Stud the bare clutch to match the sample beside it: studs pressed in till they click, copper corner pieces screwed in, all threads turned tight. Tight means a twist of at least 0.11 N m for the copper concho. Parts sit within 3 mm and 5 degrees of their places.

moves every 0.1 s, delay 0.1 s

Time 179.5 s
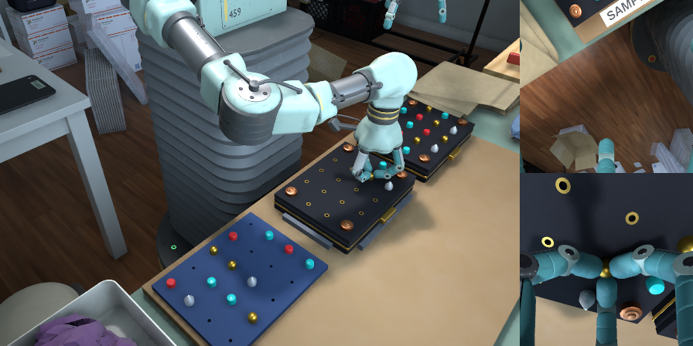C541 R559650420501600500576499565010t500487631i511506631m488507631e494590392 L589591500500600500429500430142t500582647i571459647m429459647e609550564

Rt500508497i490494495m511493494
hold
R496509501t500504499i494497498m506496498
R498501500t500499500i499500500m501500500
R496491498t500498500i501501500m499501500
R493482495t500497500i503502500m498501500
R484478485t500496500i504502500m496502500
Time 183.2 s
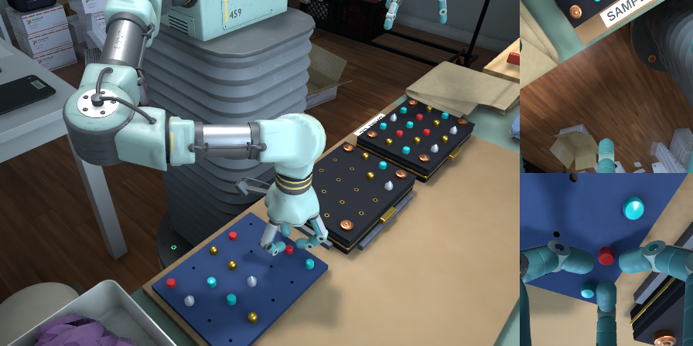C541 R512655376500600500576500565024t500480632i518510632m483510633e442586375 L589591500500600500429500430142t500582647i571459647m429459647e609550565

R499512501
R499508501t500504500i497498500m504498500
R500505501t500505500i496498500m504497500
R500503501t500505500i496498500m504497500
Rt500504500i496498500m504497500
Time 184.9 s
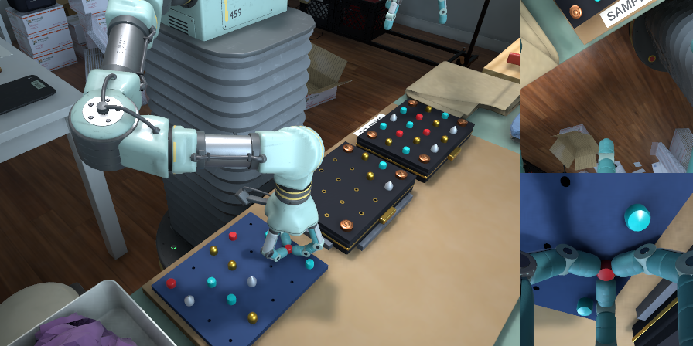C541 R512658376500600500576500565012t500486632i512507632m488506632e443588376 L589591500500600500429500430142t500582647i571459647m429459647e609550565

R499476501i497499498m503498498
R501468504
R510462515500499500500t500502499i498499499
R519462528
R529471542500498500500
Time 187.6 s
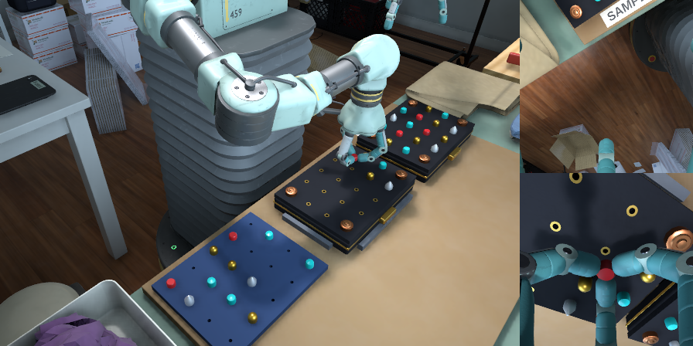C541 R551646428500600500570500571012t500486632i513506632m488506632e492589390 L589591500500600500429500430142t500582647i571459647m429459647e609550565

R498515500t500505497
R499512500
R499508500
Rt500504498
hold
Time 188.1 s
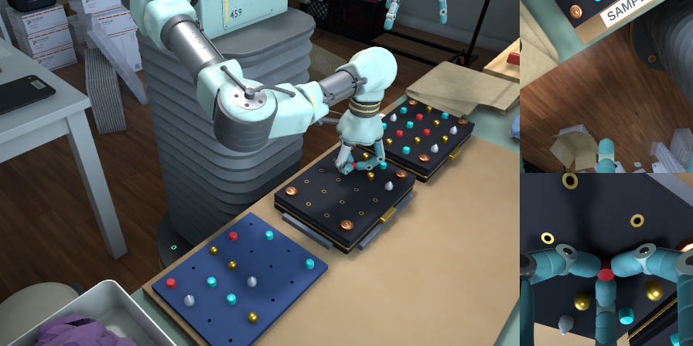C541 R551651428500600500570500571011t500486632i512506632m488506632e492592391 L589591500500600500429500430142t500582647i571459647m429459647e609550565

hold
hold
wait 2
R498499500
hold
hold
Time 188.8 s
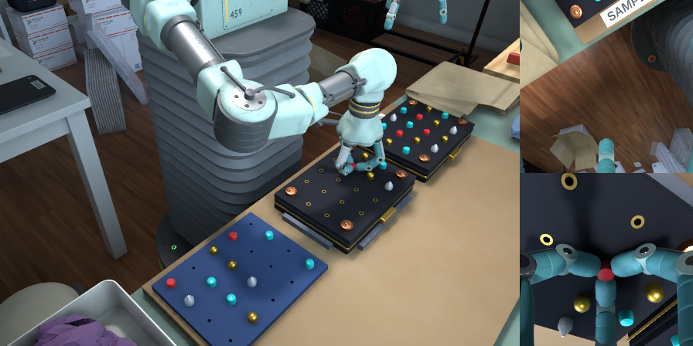C541 R551651428500600500570500571011t500486632i512506632m488506632e492592391 L589591500500600500429500430142t500582647i571459647m429459647e609550565

Rt500502499i497498499m503498498
Rt500499500i499500500m501500500
Rt500498500i501501500m499501500
Rt500497500i502501500m498501500
hold
Rt500499500
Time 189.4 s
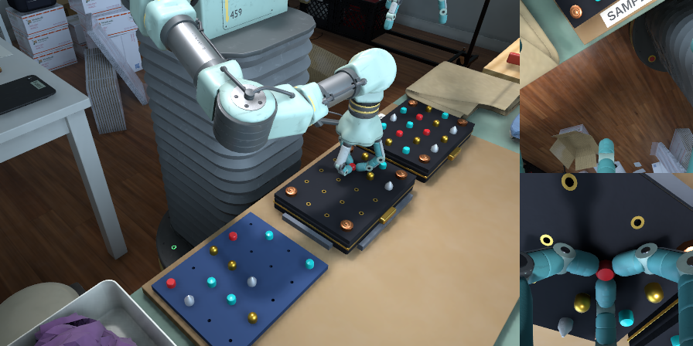C541 R551651428500600500570500571016t500483632i514507632m486507632e492592391 L589591500500600500429500430142t500582647i571459647m429459647e609550565

R498497500
R499494500
R499493500t500505500i496498500m504498500
R499494500
Ri496498500m504498500
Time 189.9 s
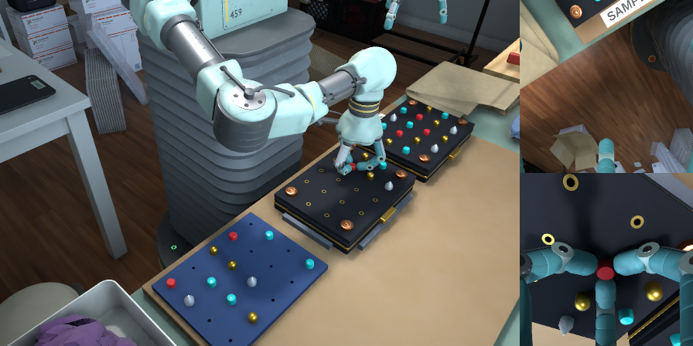C541 R551650428500600500570500571014t500485632i513507632m487507633e492591390 L589591500500600500429500430142t500582647i571459647m429459647e609550565

Rt500499500i499500500m501500499
Rt500502498i496498497m505497496
hold
R498500500t500504499i495497497m506497497
R498502500t500504498m506497496
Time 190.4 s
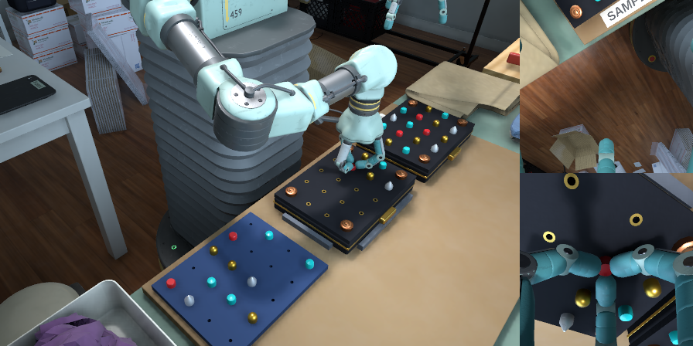C541 R551649428500600500570500571010t500486632i511506632m488506632e492591390 L589591500500600500429500430142t500582647i571459647m429459647e609550565

R497507501t500505498i494497496m507496496
R496514501t500505497i493496495m508496495
R496517501i492496495m509495495
R496516501t500506497i492495495m509495494
Rt500507497i491495495m510494494
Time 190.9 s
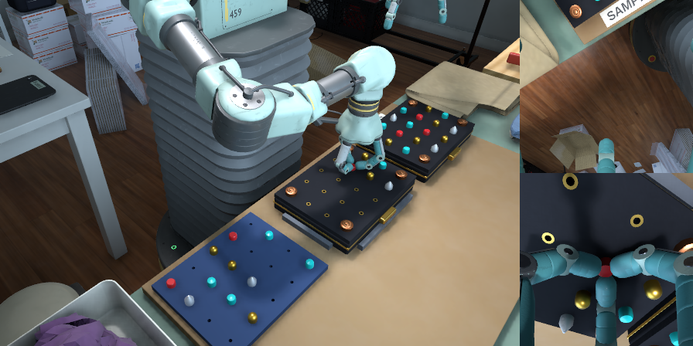C541 R551650428501600500570499571011t500486631i511506631m488507631e491592390 L589591500500600500429500430142t500582647i571459647m429459647e609550565

hold
Rt500508497i489494494m511494494
Rm512493494
Rt500509496i488493493m513493492
R496509501t500504498i494496497m507496497
R497500500t500500501i499500500m501500500
R496491499t500498500i501501500m499501500
R494481496t500497500i503501500m498501500
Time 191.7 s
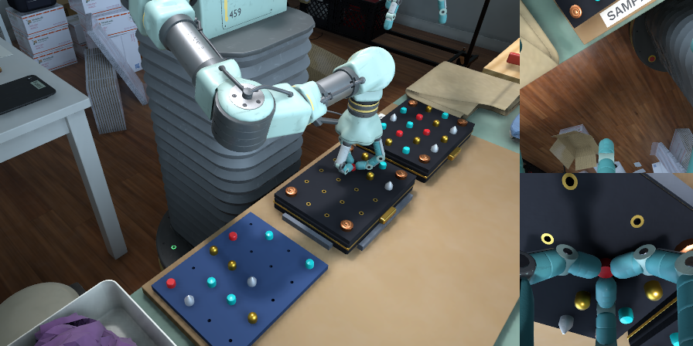C541 R551650428501600500570500571011t500486631i511507631m488507631e492592390 L589591500500600500429500430142t500582647i571459647m429459647e609550565

R485476487t500496500i504502500m496502500
R472478474i504502500
R459487463t500497501i504502501m497502501
R452493456m498501501
R450497453t500498501i502501501m498501501
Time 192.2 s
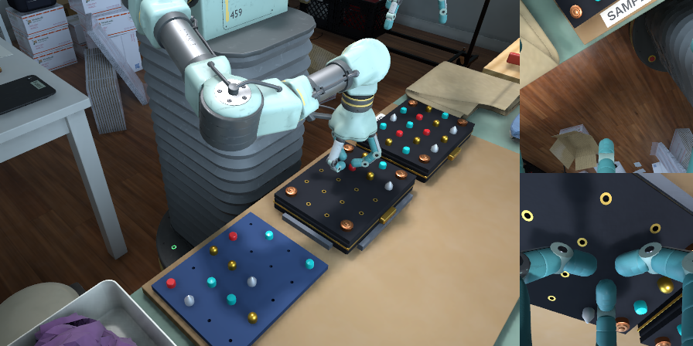C541 R542644420500600500570500571021t500482631i516509631m484509631e480587383 L589591500500600500429500430142t500582647i571459647m429459647e609550565

R449498452i501501501
R449499452t500499501i501501501
R448499453
R450499454
R453500457
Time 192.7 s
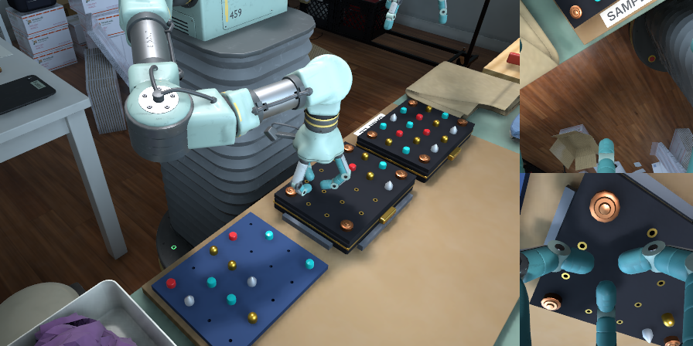C541 R523644402500600500570499571024t500480632i517510632m483510632e454584375 L589591500500600500429500430142t500582647i571459647m429459647e609550565

R458502461
R463506466
R470510473
R476514479
R483516485
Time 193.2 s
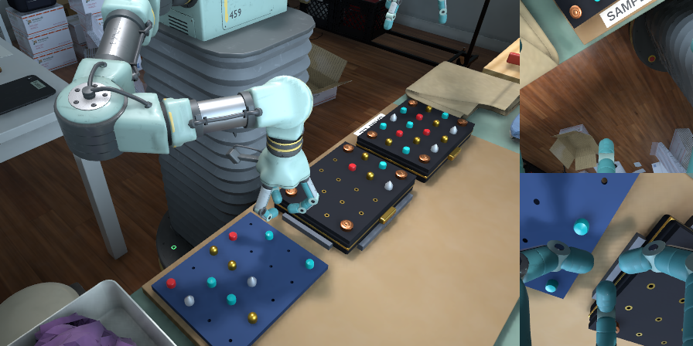C541 R507646389500600501570499571024t500480633i518510632m483510632e437583375 L589591500500600500429500430142t500582647i571459647m429459647e609550565

R488515490
R493511494
hold
R498502499
hold
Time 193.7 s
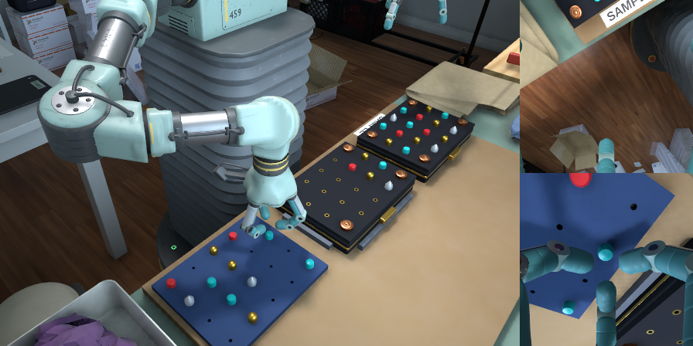C541 R503651385500600501570500571024t500480633i518510632m483510632e434584375 L589591500500600500429500430142t500582647i571459647m429459647e609550565

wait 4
R500499501
hold
hold
R500507501
R500515501
R500518501
R499517501
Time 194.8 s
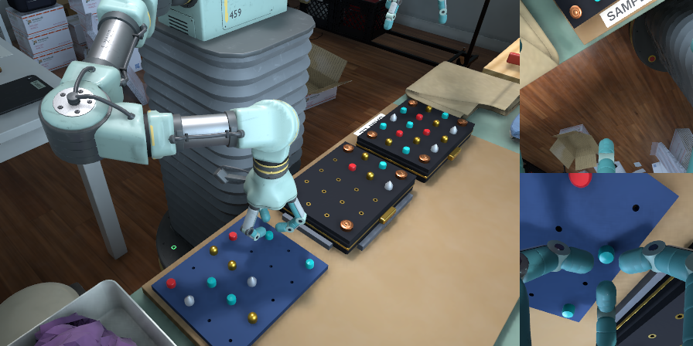C541 R503654385500600500570500571024t500480633i518510632m483510632e434586376 L589591500500600500429500430142t500582647i571459647m429459647e609550565

R500512500
R499508500t500504500i497498500m503498500
R499505500t500505500i496498500m504498500
R499503501t500505500
R499502501t500504500i496498500m504498500
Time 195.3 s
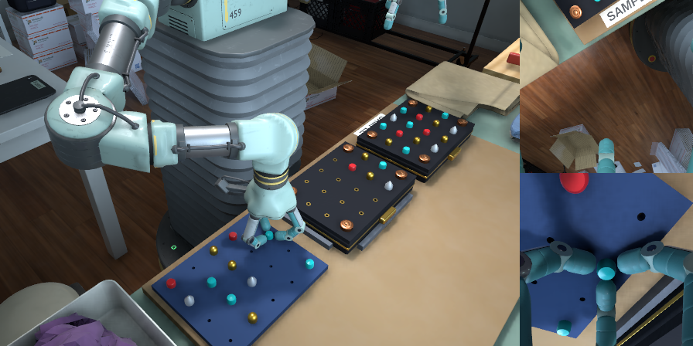C541 R503659385500600500570500571018t500483633i515509632m485509632e434588376 L589591500500600500429500430142t500582647i571459647m429459647e609550565

Rt500504500i496498500m504498500
Ri496498500
Rt500500499i499499499m501499499
Rt500501498i496498497m504498497
Rt500503497i494496495m506496495
hold
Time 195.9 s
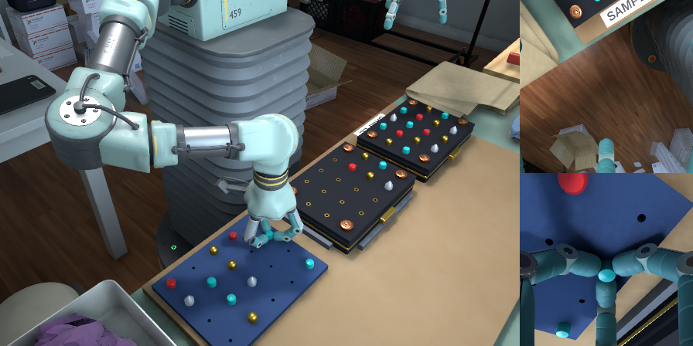C541 R504659385500600500570500571012t500486632i512507632m487507632e434588376 L589591500500600500429500430142t500582647i571459647m429459647e609550565

R499500500t500504498
Rt500503498i495498497m505498497
R499497500t500502499i496498498m504498498
R499494501
R499490501i497499499m503499499
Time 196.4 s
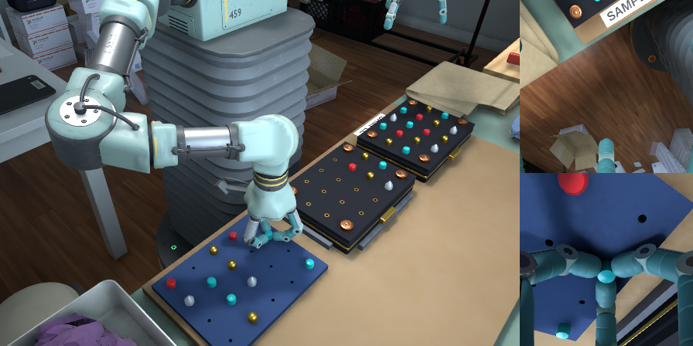C541 R503659385500600500570500571012t500486631i512507631m488507631e434588376 L589591500500600500429500430142t500582647i571459647m429459647e609550565

R500484501
R500476501
R502468504t500501499i497499498
R510463515e514481494
R520462528e528485495
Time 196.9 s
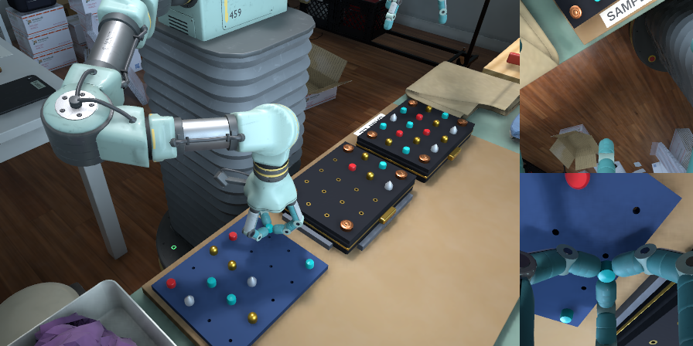C541 R504651386500600500570500571012t500486632i512507632m488507632e435584375 L589591500500600500429500430142t500582647i571459647m429459647e609550565

R529471542i498499498m502499498e542492497
R536483550
R539492555t500501500
R540497558i498499499
R541498559
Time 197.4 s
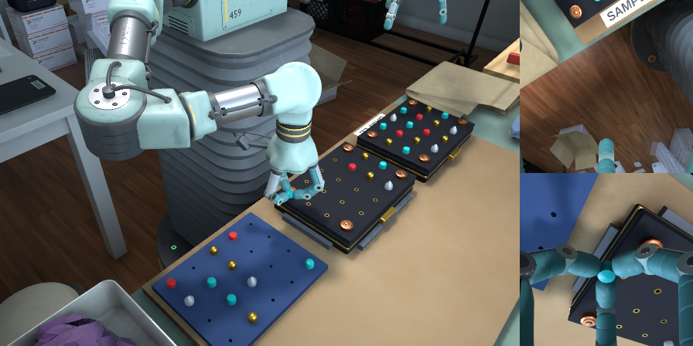C541 R517643402500600500570500571013t500486632i512507631m487507631e454584375 L589591500500600500429500430142t500582647i571459647m429459647e609550565

R540499558
R538499555
R535499551
R531499545
R527500539
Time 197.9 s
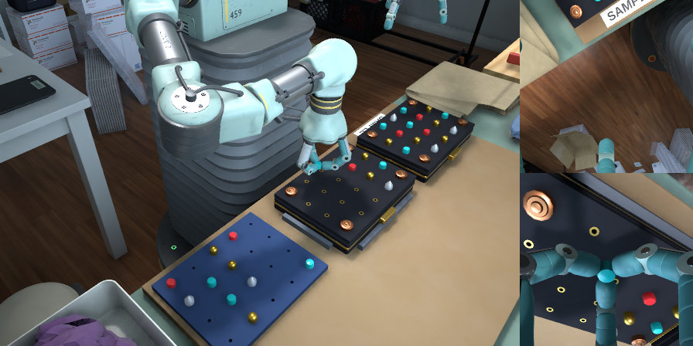C541 R533643423500600500570500571013t500486632i513507632m487507631e479587382 L589591500500600500429500430142t500582647i571459647m429459647e609550565

R522501533
R518502528t500502499
R514502521
R510502516m502498499
R506501510
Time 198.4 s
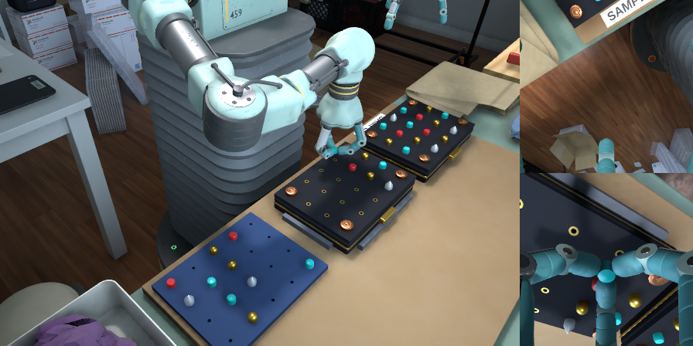C541 R542644434500600500570500571013t500486632i513507632m487507631e490589388 L589591500500600500429500430142t500582647i571459647m429459647e609550565

R502501505
hold
hold
hold
hold
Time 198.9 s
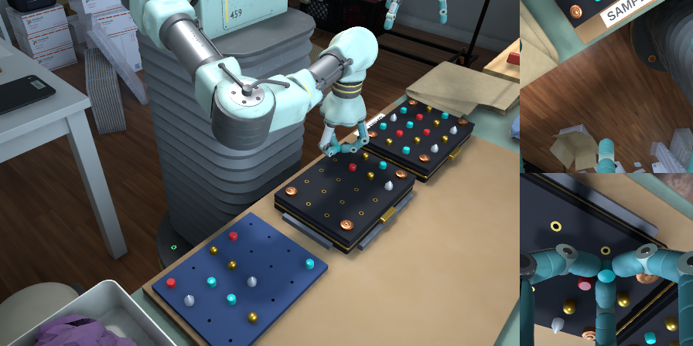C541 R543644436500600500570500571013t500486632i513507632m487507632e491590389 L589591500500600500429500430142t500582647i571459647m429459647e609550565

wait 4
R498506500t500503498i496497497m505498497
R498513500t500504498i494496497m506497497
R497517500t500505497
R498515499m506497497
R498511499
R499508500i494497496
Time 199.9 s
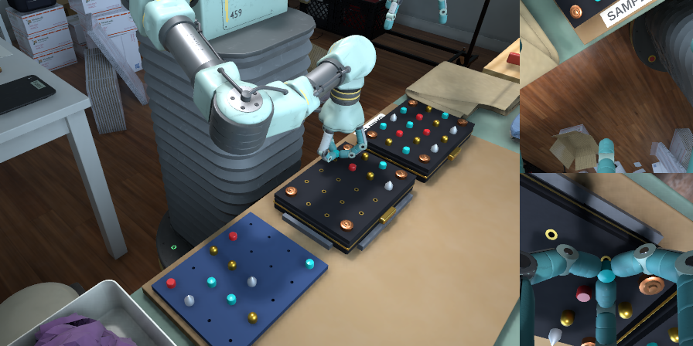C541 R543649436500600500570500571011t500486632i512506632m488507632e490593390 L589591500500600500429500430142t500582647i571459647m429459647e609550565

R499505500t500504498
hold
hold
hold
Rt500502499i497498498m503498498
Rt500499500i499500500m501500500
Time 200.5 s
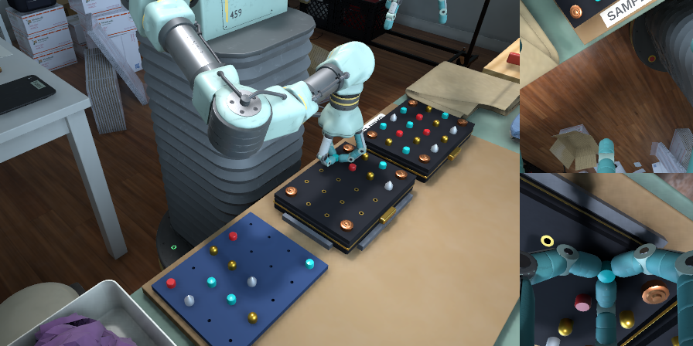C541 R543651436500600500570500571013t500485632i513507632m487507632e490594390 L589591500500600500429500430142t500582647i571459647m429459647e609550565

Rt500498500i501501500m499501500
Rt500497500i502501500m498501500
Rm498501500
hold
R499496500
R499492500
R499490500t500505501i496498501m503498501
hold
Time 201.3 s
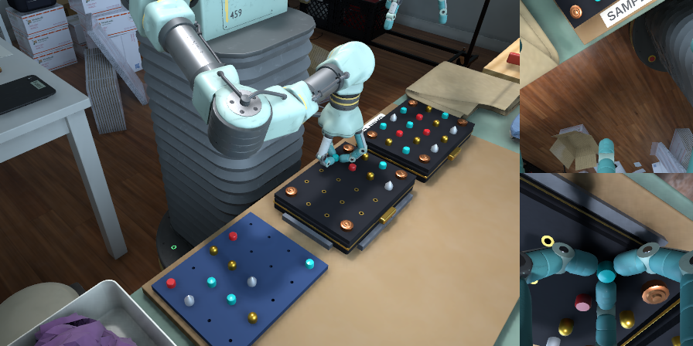C541 R543650436500600500570500571017t500483632i514508632m486508632e490593390 L589591500500600500429500430142t500582647i571459647m429459647e609550565

Rm504498501
Rt500505500i495498500m505498500
Rt500503497i495497496m505497496
Rt500510492i485492488m514492488
Rt500516485i478487477m522487477
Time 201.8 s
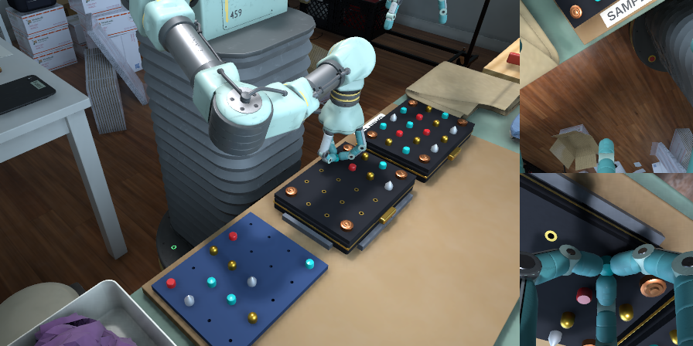C541 R543649436500600500570500571010t500488633i511506634m488507634e490593390 L589591500500600500429500430142t500582647i571459647m429459647e609550565

Rt500519484i476486474m524486474
R498500500m524486475
R498502501t500518485
R497506501
R497513501
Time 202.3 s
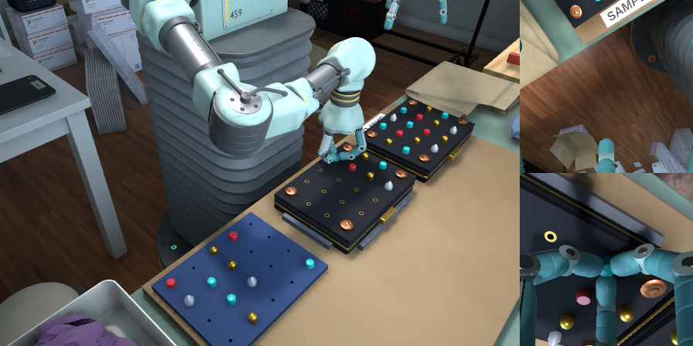C541 R543649436500600500570500571010t500488633i511506633m488507633e490593390 L589591500500600500429500430142t500582647i571459647m429459647e609550565

R496516501
R496516501
Ri476486476
hold
hold
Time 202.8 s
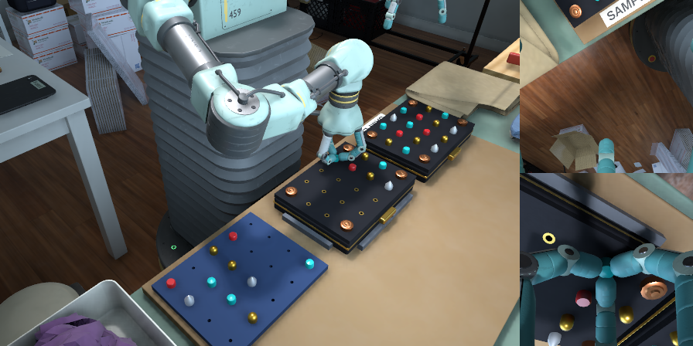C541 R543650436501600500570499571010t500487631i512506632m488507632e489594390 L589591500500600500429500430142t500582647i571459647m429459647e609550565

R497505500t500510494i486492490m514492490
R498495499t500500501i499500500m501500500
R495486496t500498500i501500500m499500500
R489478491t500497500i502501500m498501500
R476477478t500495500i503502500m496502500
R462484466t500495500i505503500m495503500
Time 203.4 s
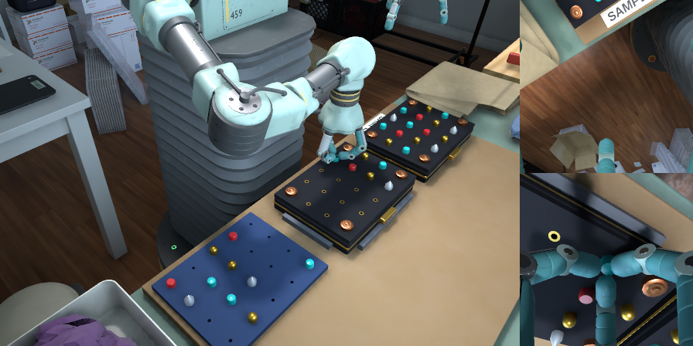C541 R542647435500600500570500571013t500485632i512507632m487507632e487590387 L589591500500600500429500430142t500582647i571459647m429459647e609550565

R453492456i505503500
R449496452t500497500
R448498451t500498501
R448499451i501501501
R448499451
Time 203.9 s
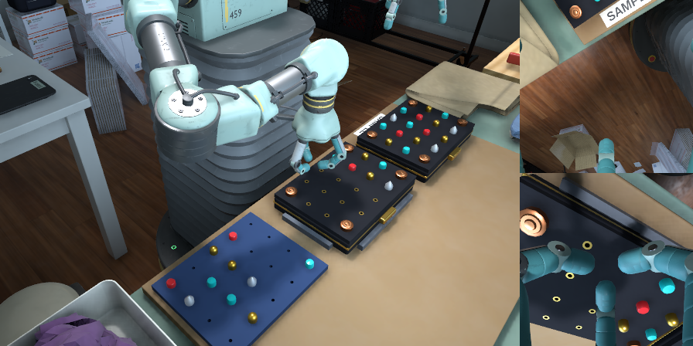C541 R523644418500600500570499571024t500480632i518510632m482510632e463587377 L589591500500600500429500430142t500582647i571459647m429459647e609550565

R448499451
R447499451
R447499451
R447499451
R448499451
